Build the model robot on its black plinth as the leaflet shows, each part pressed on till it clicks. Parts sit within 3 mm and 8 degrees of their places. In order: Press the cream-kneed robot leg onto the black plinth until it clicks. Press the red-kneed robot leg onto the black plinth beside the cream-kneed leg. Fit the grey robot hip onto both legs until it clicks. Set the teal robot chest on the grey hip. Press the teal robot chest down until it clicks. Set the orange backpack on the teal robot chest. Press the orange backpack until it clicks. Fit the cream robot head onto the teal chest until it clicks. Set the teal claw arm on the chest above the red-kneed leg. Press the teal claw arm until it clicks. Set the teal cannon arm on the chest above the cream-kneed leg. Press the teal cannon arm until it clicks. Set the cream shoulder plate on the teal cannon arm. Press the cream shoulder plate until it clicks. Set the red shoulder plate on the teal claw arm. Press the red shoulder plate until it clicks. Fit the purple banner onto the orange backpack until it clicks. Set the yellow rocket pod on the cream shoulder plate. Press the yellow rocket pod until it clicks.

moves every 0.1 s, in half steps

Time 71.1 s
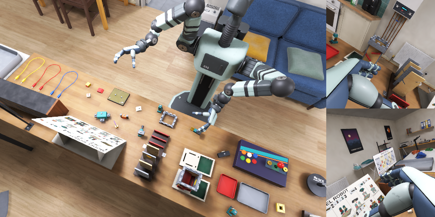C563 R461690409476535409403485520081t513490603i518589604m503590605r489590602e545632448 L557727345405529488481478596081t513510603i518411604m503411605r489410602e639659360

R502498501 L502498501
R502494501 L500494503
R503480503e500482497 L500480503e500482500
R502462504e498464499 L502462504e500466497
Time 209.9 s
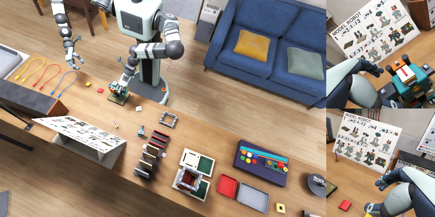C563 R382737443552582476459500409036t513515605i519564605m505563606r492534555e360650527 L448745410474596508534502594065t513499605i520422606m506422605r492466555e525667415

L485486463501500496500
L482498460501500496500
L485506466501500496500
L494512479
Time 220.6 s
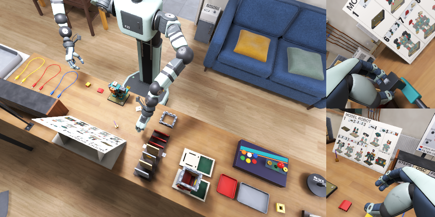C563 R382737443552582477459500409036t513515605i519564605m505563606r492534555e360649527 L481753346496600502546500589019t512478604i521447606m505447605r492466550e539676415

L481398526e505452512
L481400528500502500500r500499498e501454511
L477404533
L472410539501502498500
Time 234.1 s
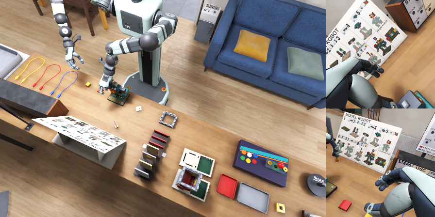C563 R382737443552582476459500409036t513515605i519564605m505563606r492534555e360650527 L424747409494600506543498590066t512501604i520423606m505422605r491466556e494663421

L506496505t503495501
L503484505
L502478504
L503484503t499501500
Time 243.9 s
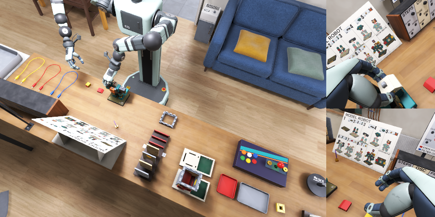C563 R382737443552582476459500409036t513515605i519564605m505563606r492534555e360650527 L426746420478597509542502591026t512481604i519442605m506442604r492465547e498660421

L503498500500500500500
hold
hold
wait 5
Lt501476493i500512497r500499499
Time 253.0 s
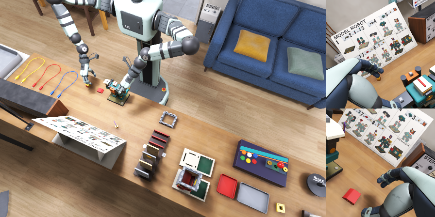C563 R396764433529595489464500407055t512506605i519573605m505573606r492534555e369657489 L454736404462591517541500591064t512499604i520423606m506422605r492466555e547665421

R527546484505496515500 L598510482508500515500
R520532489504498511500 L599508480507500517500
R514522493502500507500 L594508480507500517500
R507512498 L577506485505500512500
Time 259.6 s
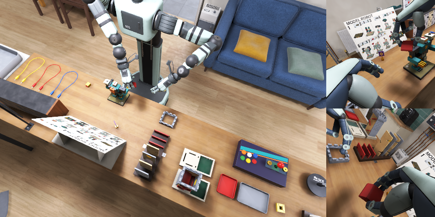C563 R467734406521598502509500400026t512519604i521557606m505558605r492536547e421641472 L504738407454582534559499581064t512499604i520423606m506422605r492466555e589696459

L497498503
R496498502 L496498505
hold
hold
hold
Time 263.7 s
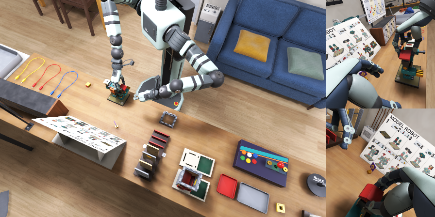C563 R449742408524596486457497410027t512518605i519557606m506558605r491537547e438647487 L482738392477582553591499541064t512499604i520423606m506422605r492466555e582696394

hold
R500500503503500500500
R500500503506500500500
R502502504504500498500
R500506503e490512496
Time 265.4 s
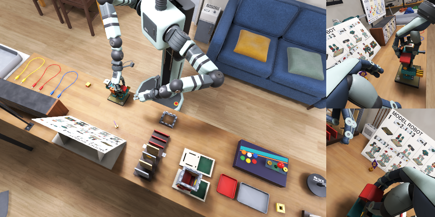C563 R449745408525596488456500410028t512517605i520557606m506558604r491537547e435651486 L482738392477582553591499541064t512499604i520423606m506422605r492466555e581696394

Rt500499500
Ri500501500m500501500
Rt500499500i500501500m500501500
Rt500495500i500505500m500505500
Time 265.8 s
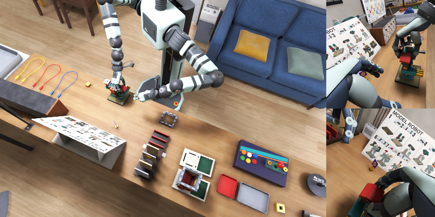C563 R449746408525596488457500410031t512516605i519559606m506560605r491537547e435651486 L482738392477582553591499541064t512499604i520423606m506422605r492466555e581696394

Rt500494499i500509499m499510500r500499504
Rt500492500i500511500m499511501r501497505
Rt500492500i500511500m500511501r501498505
Rt500491500i501510500m500511500r500499505
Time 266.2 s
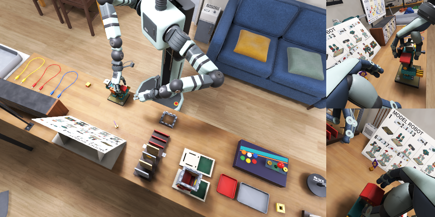C563 R450746408525596488457500410054t512506604i519573606m505573606r492534552e435651486 L482738392477582553591499541064t512499604i520423606m506422605r492466555e582696394

Rt500493500m500507500r500500504
Rm500503500
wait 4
R502498501
hold
R500498503
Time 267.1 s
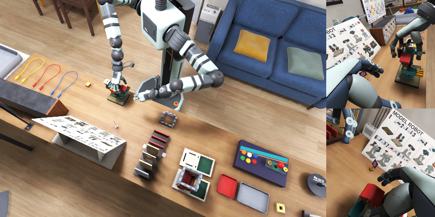C563 R450746408525596488457500410065t512501604i520577605m505578605r492534555e435651486 L482738392477582553591499541064t512499604i520423606m506422605r492466555e582696394

R500494503
R500488503
R500482503
R497474500
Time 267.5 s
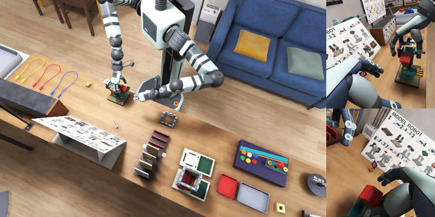C563 R450743408525596488457500410065t512501604i520577605m505578605r492534555e436650487 L482738392477582553591499541064t512499604i520423606m506422605r492466555e582696394

R492476491498500496500
R487488478495500488500
R482498472493500486500
R481502470493500486500
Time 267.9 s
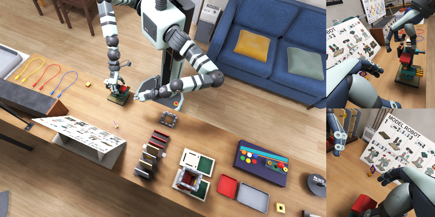C563 R447741403531594486457501410065t512501604i520577605m505578605r492534555e433651487 L482738392477582553591499541064t512499604i520423606m506422605r492466555e581696394

R486502477494500489500
R492502485495500493500
R497502495
R500500500498500499500
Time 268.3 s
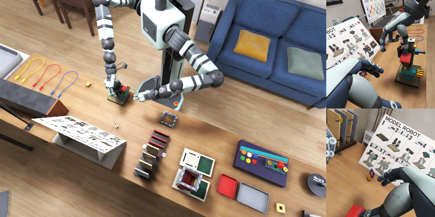C563 R445741399536592483457501410065t512501604i520577605m505578605r492534555e430656487 L482738392477582553591499541064t512499604i520423606m506422605r492466555e582696394

hold
hold
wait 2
R499498504
R499502504
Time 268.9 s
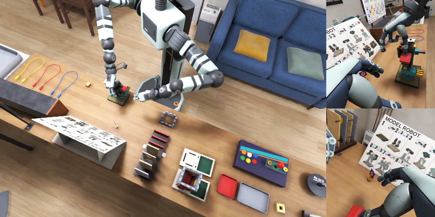C563 R445741399537591483457500410065t512501604i520577605m505578605r492534555e430656487 L482738392477582553591499541064t512499604i520423606m506422605r492466555e582696394

R500506503
R502508504
R502508504
R502510504
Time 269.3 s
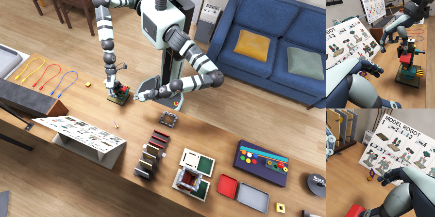C563 R444742399537591483457500410065t513500604i520577605m505578605r492534555e429657487 L482738392477582553591499541064t512499604i520423606m506422605r492466555e582696394

R500498503
R502498504t499502500
Rt499501500
hold
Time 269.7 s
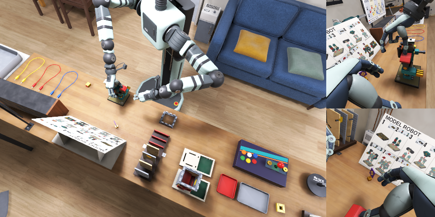C563 R444742399537591483457501410065t513501604i520577605m505578605r492534555e430657487 L482738392477582553591499541064t512499604i520423606m506422605r492466555e582696394

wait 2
R502502504
R502506504
R500510503
R500514503
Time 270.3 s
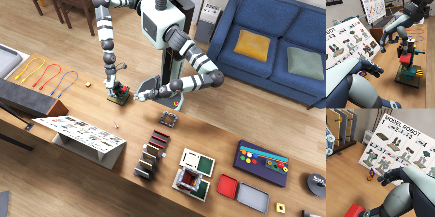C563 R444743399537591483457500410065t514500604i520577605m505578605r492534555e429657487 L482738392477582553591500541064t512499604i520423606m506422605r492466555e582696394

R502516504
R503520505
R505522504t497502501
R506526505499500502500t496503501
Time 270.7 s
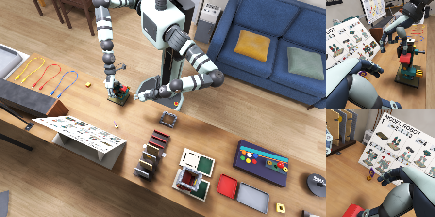C563 R443743399537591483457501410067t516498604i520577605m505578605r492534555e429657486 L482738392477582553591500541064t512499604i520423606m506422605r492466555e581696394

Rt495504501
Rt494505500
Rt493506500
Rt492506500
Rt491507500
R508528507
R506530505t490508500
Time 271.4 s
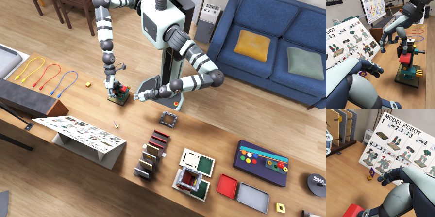C563 R444743399538591483457502410067t516498604i520577605m505578605r492534555e429658486 L482738392477582553591500541064t512499604i520423606m506422605r492466555e581696394

R505532507
Rt489509501
Rt489509500
Rt488509500
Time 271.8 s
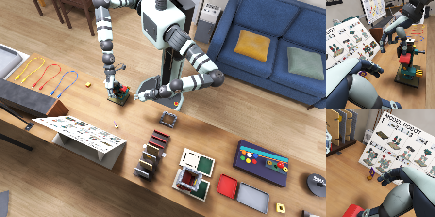C563 R443743399538591484457502410067t516498604i520577605m505578605r492534555e429658486 L482738392477582553591500541064t512499604i520423606m506422605r492466555e581696394

R508526507t487510500
R508512507t487511500
R508496507t487511500
R506486505
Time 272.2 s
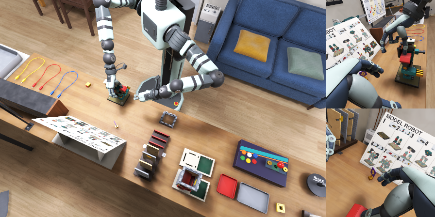C563 R445742399538591484457502410061t508504605i520577605m505578605r492534555e430657486 L482738392477582553591499541064t512499604i520423606m506422605r492466555e581696394

R500480503t491507499
R500484503t499501500
Rt507494500
R502496504t509492500
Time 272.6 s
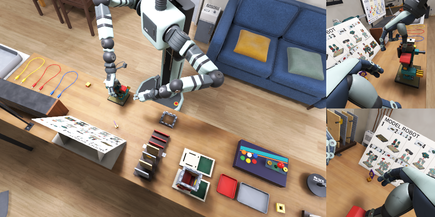C563 R445740399537591483457500410060t507506605i520577605m505578605r492534555e430655487 L482738392477582553591499541064t512499604i520423606m506422605r492466555e582696394

Rt507494500
R500494503t504497500 L498500499t500497500m500502500
R496480510500502500500 L483500486500498500500t500493500i500504499m500505500
R489464522498504499500 L467498468t500490500i500507499m500509500
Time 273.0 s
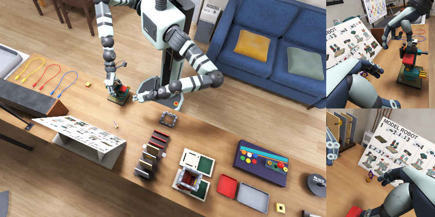C563 R444737400537591482456500410064t512501605i520577605m505578605r492534555e430653488 L479738389477582553591499541056t512494604i520425605m506426605r492466555e580695393

R471464549497508497500 L449500448498496499500t500489500i500510500m500510500
R455470577498512496500 L435504431497494500500t500489500i500510500m500511500
R447476592497514495500 L429514426497492500500t500491500i500511500m500510500
R449478593497514495500 L431526427497492500500t500497500i500505500m500505500
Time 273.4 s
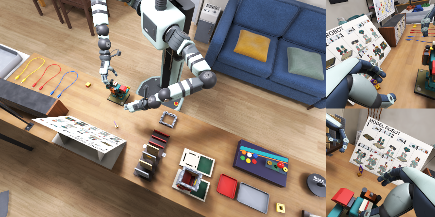C563 R434731416538590476448499415064t512501605i520577605m505578605r492534555e424645502 L465740374475582551589499545032t512482604i520438605m506439605r492466555e566684384

R450480592497516495500 L435540431499494502500t500498500i500504500m500504500
R450482592498516496500 L440552432499494502500i500501500m500501500
R449488593498514496500 L444562436497494500500t501491498i500504499m500505498r500500499
R447494592497514495500 L448566441498494499500t500499500i500502500m500501500r500501500
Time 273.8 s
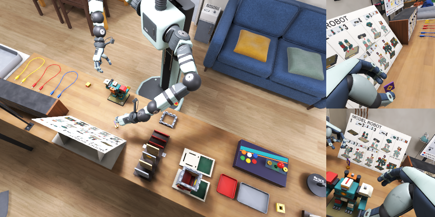C563 R423728436538588470438500421064t512501605i520577605m505578605r492534555e418641522 L452752359473583550588500548024t513478604i520441605m506442604r492466555e546681379

R447500592497514495500e473514598 L454560452500494500500t500495499i500502500m500503500r500500499
R447506592497516495500 L465548464499494502500t501487497i500506499m499506499r500500498
R449512593495516496500 L475534473t500501500i500499500m500499500r500500501
R450514592495514496500 L483522483t500506502i500498501m500497501
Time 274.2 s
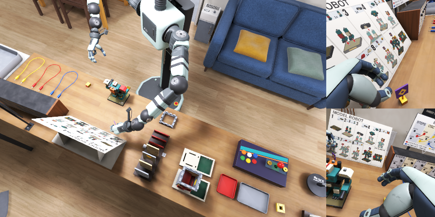C563 R411730455537585463429500429064t512501605i520577605m505578605r492534555e413645544 L444762351472582549586500550017t513473603i520443605m505444604r492466555e531688378

R450520592495514496500 L492510493t499509502
R448524590497514497500
R450526589497514497500 Lm500499500
R451524584495514496500 L502498501
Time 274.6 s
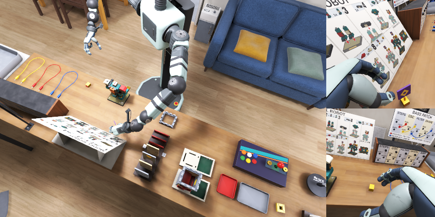C563 R400735475535583456422500437064t512501605i520577605m505578605r492534555e413654566 L443763351471583549586500551026t513480604i520441606m505441605r492466556e529690378

R460520571497512497500
R471514552498510499500
R485508527
hold
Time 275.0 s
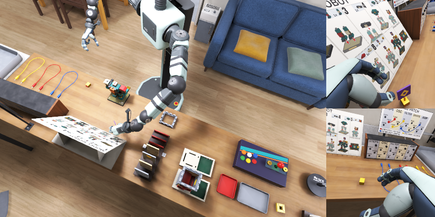C563 R394738484534582453419500442064t512501605i520577605m505578605r492534555e417660577 L443763351471583549586500551026t512480604i520441606m505441605r492466556e529690378

hold
hold
hold
R503498503
hold
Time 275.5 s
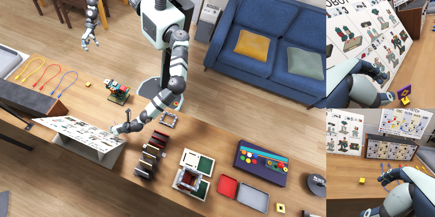C563 R394738483534582454419500442064t512501605i520577605m505578605r492534555e417660577 L443763350471583549586500551026t512480604i520441606m505441605r492466556e529690378

L503496503
hold
hold
hold
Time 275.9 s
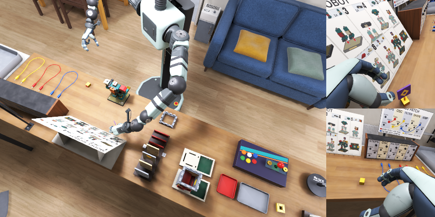C563 R394738483534582454419500442064t512501605i520577605m505578605r492534555e417660577 L443762351471583549586500551026t512480604i520441606m505441605r492466556e529689378

L499510510
L496524520
L493532526
L492536528
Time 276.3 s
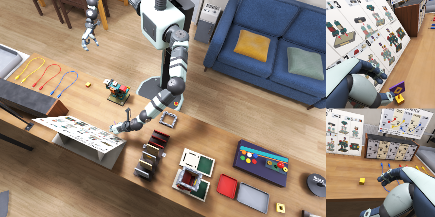C563 R394738483534582454419500442064t512501605i520577605m505578605r492534555e417660577 L442768355471583549586500551026t512480604i520441606m505441605r492466556e528692378

L492534525
L491526519
L494518513
L496514510
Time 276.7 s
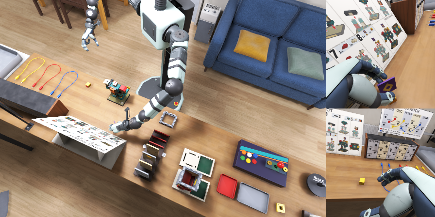C563 R394738483534582454419500442064t512501605i520577605m505578605r492534555e417660577 L440774358471583549586500551026t512480604i520441606m505441605r492466556e526695378

L500506506
hold
hold
hold
Lt500497500i500504500m500503500
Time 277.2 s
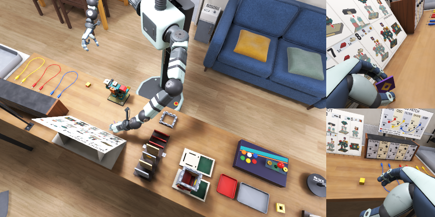C563 R394738483534582454419500442064t512501605i520577605m505578605r492534555e417660577 L440774358471583549586500551026t512480604i520441606m505441605r492466556e526695378

Lt500495500i500506500m500505500
Li500506500m500505500
Lt500496500i500506500m500505500
Lt500496500i500506500m500505500
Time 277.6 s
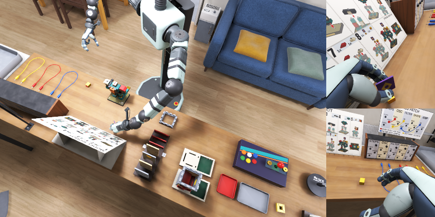C563 R394738483534582454419500442064t512501605i520577605m505578605r492534555e417660577 L440774358471583549586500551016t513475604i520448606m505447605r492466556e526695378

Lt500496500i500506500m500505500
Lt500496500i500507499m500505500
Lt500496500i500507499m500505500
Lt500496500m500505500
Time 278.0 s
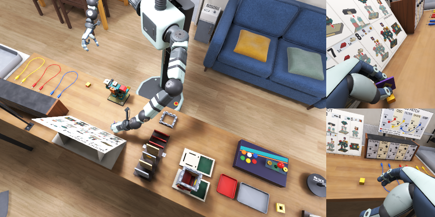C563 R394738483534582454419500442064t512501605i520577605m505578605r492534555e417660577 L440774358471583549586500551004t513471604i520456605m505453605r492466556e526695378

Lt500496500m500505500
L502486501t500496499m500502499
L502466501t501487495i498506498m499505497r500500498
L493440505500496500500t503478490i497510495m499509494e517472496
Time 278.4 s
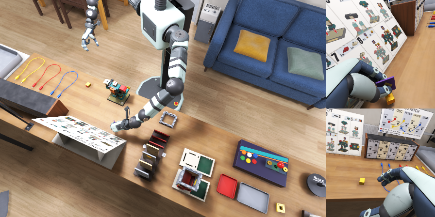C563 R394738483534582454419500442064t512501605i520577605m505578605r492534555e417660577 L440770358471583549586500551000t513468604i520457605m505456605r492466555e527693378

L481416510500492500500t503477489i497512494m499510494r500500497
L468406515500488500500t503477489i496514494m499511494
L459406520500484500500i495513494r500500498
L453408523500482500500i494511495r500500498
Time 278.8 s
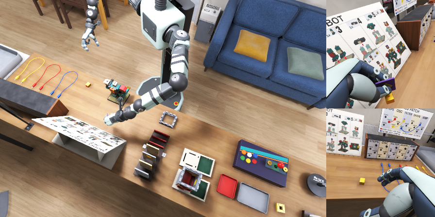C563 R394738483534582454419500442064t512501605i520577605m505578605r492534555e417660577 L432750362466582545580500560000t512468604i522460605m502457605r492466552e530684378

L452410525500482500500r500500498
L457412531500480500500
L465414541500476500500i496512494r500500498
L479422558500474500500
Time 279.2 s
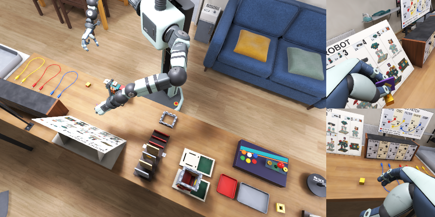C563 R394738483534582454419500442064t512501605i520577605m505578605r492534555e417660577 L423731369459582539569500572000t512468604i519458605m502457604r492466550e528673379

L497436577500474500500e502466507
Re497506503 L516456588499474502500r500499498
L532476594500474500500
L540490598500476500500
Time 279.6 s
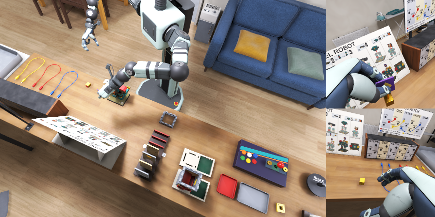C563 R394738483534582453419500442064t512501605i520577605m505578605r492534555e416661578 L427723388452582530553500585000t512468604i519458605m502457604r492465548e529666381

L543496598500478500500
L540506585500482500500r500499499
L533516566500486500500
L523524544500490500500
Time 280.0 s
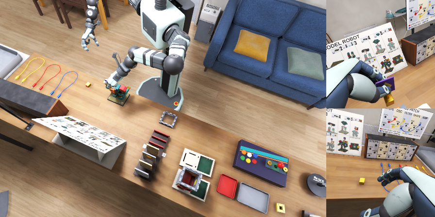C563 R394738484534582453419500442064t512501605i520577605m505578605r492534555e416661578 L433725404449582524543501590000t512468604i519458605m502457604r492465547e522659385

L511528520i497514493r500499500
L505524507
L503512503
hold
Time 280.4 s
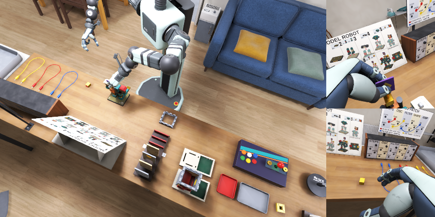C563 R394738483534582454419500442064t512501605i520577605m505578605r492534555e416661578 L435730406448583523541501591000t512468604i519458605m502457604r492464547e518660385

hold
hold
L506498502500496506500
L509498502501492511500
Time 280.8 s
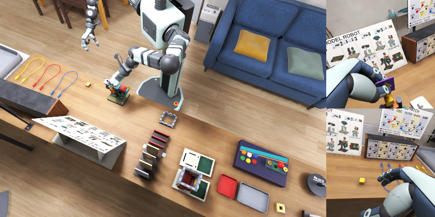C563 R394738484534582453419500442064t512501605i520577605m505578605r492534555e416661578 L435729407446581522540502592000t512468604i519458605m502457604r492464547e518660385

L509500505501492511500t503476489
L509502505499492510500
L506504505
L503504505
